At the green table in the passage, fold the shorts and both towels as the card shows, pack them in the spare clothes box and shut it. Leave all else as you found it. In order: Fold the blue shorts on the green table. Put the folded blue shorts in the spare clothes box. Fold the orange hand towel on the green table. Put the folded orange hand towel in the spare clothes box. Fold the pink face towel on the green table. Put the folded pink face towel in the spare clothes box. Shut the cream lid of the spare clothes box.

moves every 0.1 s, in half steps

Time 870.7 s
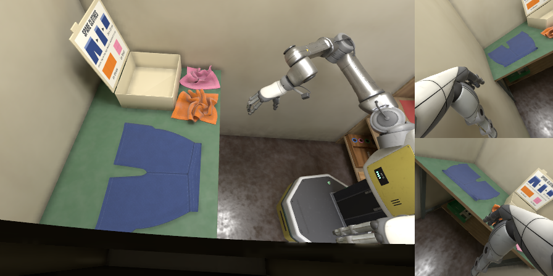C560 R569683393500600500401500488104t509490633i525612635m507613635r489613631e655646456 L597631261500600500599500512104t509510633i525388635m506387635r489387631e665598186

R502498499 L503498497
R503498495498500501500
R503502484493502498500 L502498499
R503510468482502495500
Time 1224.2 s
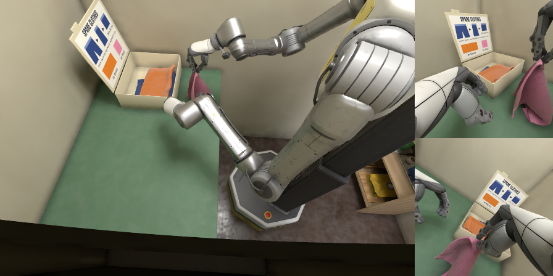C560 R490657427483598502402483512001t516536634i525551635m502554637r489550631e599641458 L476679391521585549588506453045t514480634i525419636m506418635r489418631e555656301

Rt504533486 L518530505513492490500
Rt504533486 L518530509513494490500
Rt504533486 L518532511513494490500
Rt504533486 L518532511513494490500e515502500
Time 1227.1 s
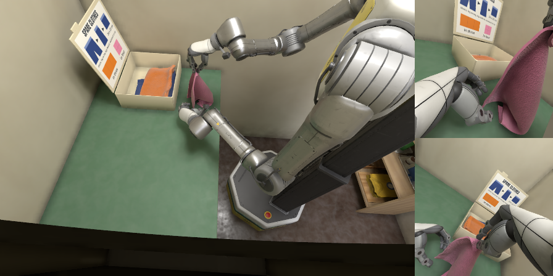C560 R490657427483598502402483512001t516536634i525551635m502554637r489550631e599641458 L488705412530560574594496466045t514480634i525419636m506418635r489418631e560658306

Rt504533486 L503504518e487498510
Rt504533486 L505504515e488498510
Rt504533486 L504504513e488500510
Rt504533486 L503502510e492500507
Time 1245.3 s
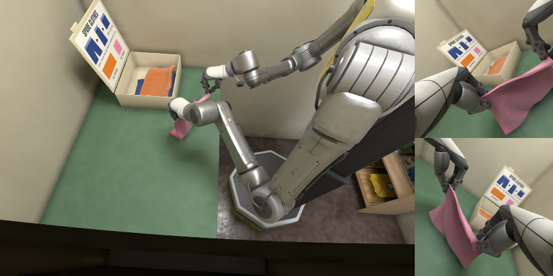C560 R505678416478598504404478515001t516536634i525551635m502554637r489550631e618652447 L476677378484597516569523432000t517457635i526446635m507446636r489448631e552651284

R520518490t504533486e516506497 L519518488t504466483
R519518488t504533486e516504497 L519518488t504466483
R519518488t504533486e517504495 L519518488t504466483
R520518490t504533486 L519518488t504466483
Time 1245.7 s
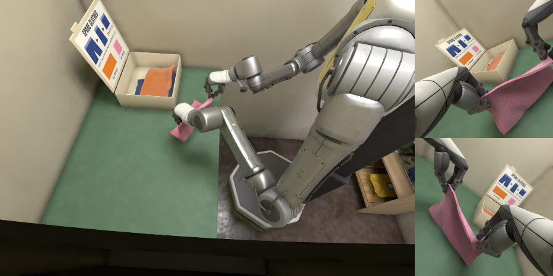C560 R509682413478598504404478515001t516536634i525551635m502554637r489550631e622653445 L480681375484597516569523431000t517457635i526446635m507446636r489448631e558651282

R518518490t504533486 L517516488t504466483
R518516490t504533486 L517516488t504466483
R517516488t504533486 L515516489t504466483
R516516491t504533486 L515514489t504466483
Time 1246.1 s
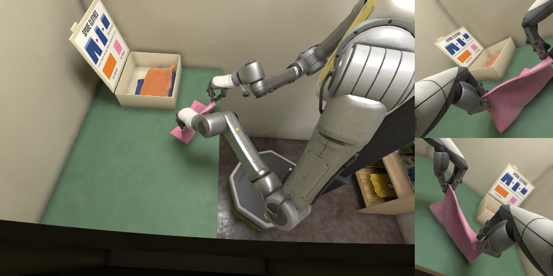C560 R512686411478598504404478515001t516536634i525551635m502554637r489550631e626655443 L483686372484597516569523431000t517457635i526446636m507446636r489448631e562651280

R516514491t504533486 L516512491t504466483
R516514491499500498500t504533486 L516512491497500499500t504466483
R514512491t504533486 L515514489t504466483
R514512491t504533486 L513512490t504466483
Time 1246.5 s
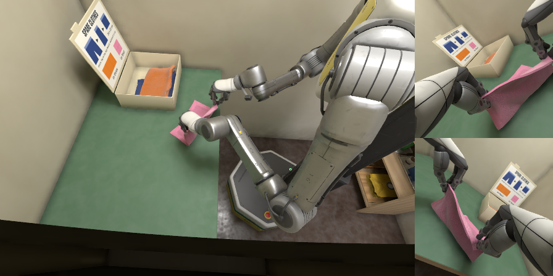C560 R515690409479598504403479515001t516536634i525551635m502554637r489550631e628656441 L486689370485598515569521431000t517457635i526446636m507446636r489448631e566650278

R513510494t504533486 L510508493t504466483
Rt504533486 Lt504466483
R504500499t504533486 L504500499t504466483
Rt504533486 Lt504466483
Rt504533486 Lt504466483
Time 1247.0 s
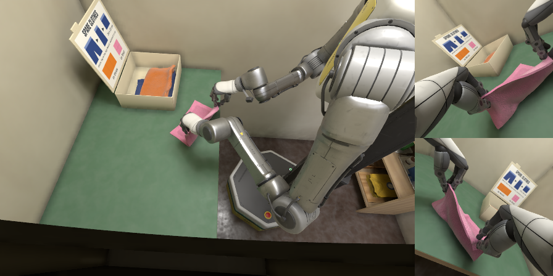C560 R516691408479598504403479515001t516536634i525551635m502554637r489550631e630656440 L487690370485598515569521431000t517457635i526446636m507446636r489448631e568650278

R503498501t504533486 Lt504466483
Rt504533486 Lt504466483
R503498501499500498500t504533486 Lt504466483
R497500505499498496500t504533486 L497500505497500497500t504466483
R491500511498498494500t504533486 L493504511494500495500t504466483
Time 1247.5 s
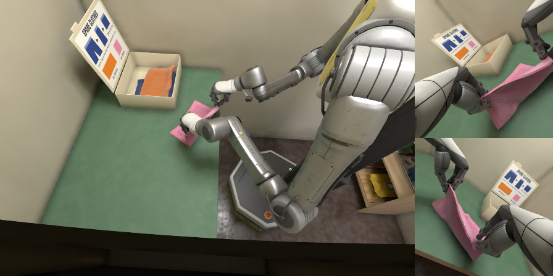C560 R515691409481598503403481514001t516536634i525551635m502554637r489550631e629656441 L487690370486598514570520431000t517457635i526446636m507446636r489448631e566650278

R486502515500498494500t504533486 L490506514494498494500t504466483
R486502515500496494500t504533486 L490506514494498494500t504466483
R486504515500496492500t504533486 L492506513493500492500t504466483
R486504515499498490500t504533486e469490522 L490506514491500492500t504466483
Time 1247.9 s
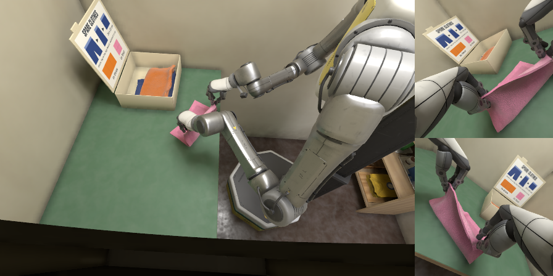C560 R512692412487599502402487512001t516536634i525551635m502554637r489550631e624654444 L484692373492599509571512431000t517457635i526446636m507446636r489448631e561651282

R484504516499498490500t504533486 L487508512491498492500t504466483
R484506516497496490500t504533486 L488508514493498492500t504466483
R484508516499496490500t504533486 L486508515494500494500t504466483
R482506516499498490500t504533486 L486510515492500494500t504466483
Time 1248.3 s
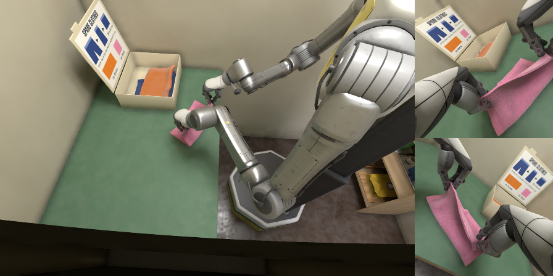C560 R508694415495600501401495510001t516536634i525551635m502554637r489550631e617652448 L481695376498600503572504431000t517457635i526446636m507446636r489448631e554652287

R480508517499500490500t504533486 L483510514491500492500t504466483
R480510517499500490500t504533486 L481510514491500492500t504466483
R481512514499500490500t504533486 L483510512493500492500t504466483
R483512514498500488500t504533486 L485510511494500494500t504466483
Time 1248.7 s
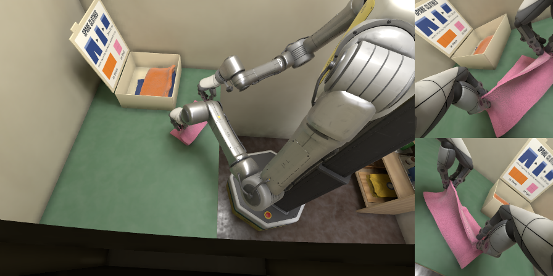C560 R503697418503600500401503510001t516536634i525551635m502554637r489550631e610649449 L477698378504600497572495431000t517457635i526446636m507446636r489448631e546652292

R483512514498500488500t504533486 L485512511492502494500t504466483
R483514514499500490500t504533486 L487512510491502492500t504466483
R485514511501500489500t504533486 L488512510493500492500t504466483i493520490
R487516510501500489500t504533486 L488512510494500494500t504466483
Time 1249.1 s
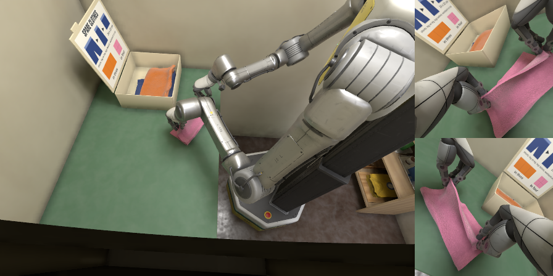C560 R499700421512599499401512510001t516536634i525551635m502554637r489550631e603647449 L474701381510599491571487431000t517457635i526446636m507446636r489448631e540651297

R488516510499500490500t504533486 L490514507494500494500t504466483
R490516507499500490500t504533486 L492514507494500494500t504466484
R492516507499500490500t504533486 L492514509494500494500t504466484
R494516508500500492500t504533486 L494514506494500495500t504466484
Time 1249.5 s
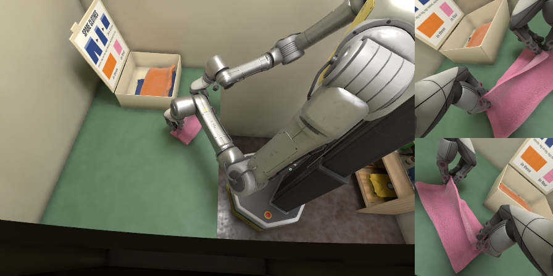C560 R497705422520598498403520510001t516536634i525551635m502554637r489550631e597644448 L471705382515598487571480432000t517457635i527447635m507446636r489448631e536651302

R494514506500500492500t504533486 L494514506494500495500t504466484
R495514506500500492500t504533486 L495512506494500495500t504466484
R497508505t504533486 L499506503t504466484
Rt504533486 L500500500t504466484
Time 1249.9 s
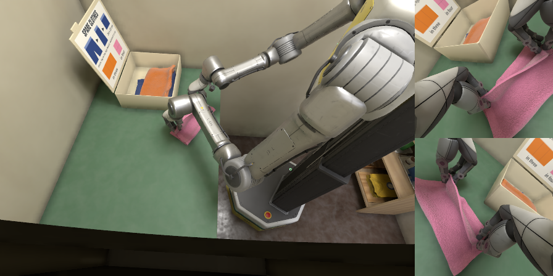C560 R496707423524597498404525510001t516536634i525551635m502554637r489550631e593643447 L470707383518597484570476433000t517457635i527447635m507446636r489448631e533650305

Rt504533486 Lt504466484
Rt504533486 Lt504466484
Rt504533486r500502501 Lt504466484i493519491
R501502502t502524491i498492496m504495496r500508502 L502502499t502477489i496510495m499504496r499493501
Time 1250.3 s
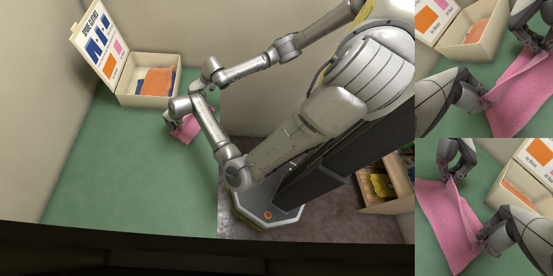C560 R496707423524597498403524510001t516536634i525551635m502554637r489550631e593643447 L470707383517597484570476433000t517457635i526446636m507446636r489448631e533650305

R499506503t499503498i501513502m504512500r499520502 L502506499t499502498i499490501m500485501r499483501
R499504503t497486500i502529502m503522500r499529501 Lt496521500i499476501m500472502r500473500
Rt497480500i500527500m502522499r500528500 Lt496526500i498473500m499476500r501479500
Ri499518499r501515499 Lt496524500i499479499m499487498r501489499
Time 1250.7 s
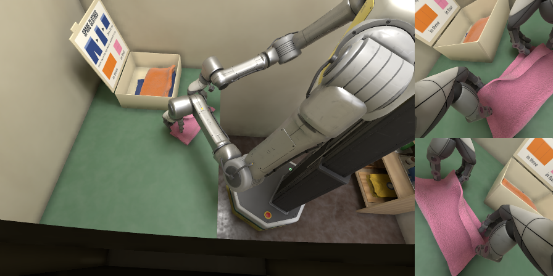C560 R495708424524597498404524510037t514523634i526577636m506576636r488581632e592642447 L470708383517597484570476433039t514477634i525423636m507420637r489423632e533650305

Rt499491500i498509499m501510499r501506499 Lt498510500m499494498r500492499
Rt500498500 Lt500502500m500497499
hold
R503490501499500503500i500501500 L501488497501500502500
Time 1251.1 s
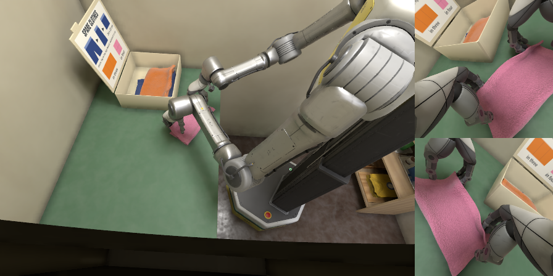C560 R495708423524597498404524510049t513518634i524583635m507583635r489583631e592642446 L470708383517597484570476433049t513482634i525417635m506417635r489417631e533650305

R505478503499500504500e505496515 L501478496503500503500i500501500
R506472505500500506500 L503472495506500505500
R505470503500500508500 L505470494506500505500
R506468500500500508500 L505470494504500505500
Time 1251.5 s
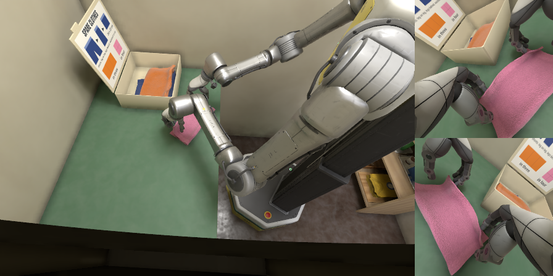C560 R496702424519598498402519510049t513518634i525583635m507583635r489583631e595643449 L470702381514598487571481432048t513482634i525417635m506417635r489416631e535650302

R506468500502500508500 L503468495506500506500
R506470500501500510500 L505468494507500508500
R508470498502500512500 L507470496507500508500
R510470497502500512500 L511470495509500508500
